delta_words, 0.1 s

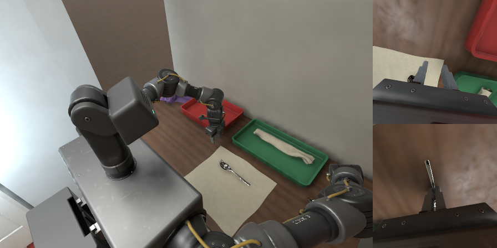R 523 919 375, 6 100 5, -75 8 -66, 5. L 90 846 756, 2 100 2, 73 -3 68, 34. Base. Camera 1755, -6 68 73, 100 9 0

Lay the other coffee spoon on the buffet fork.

R left 1 up 2 tipaway 0 close 1 L right 0 B500500500
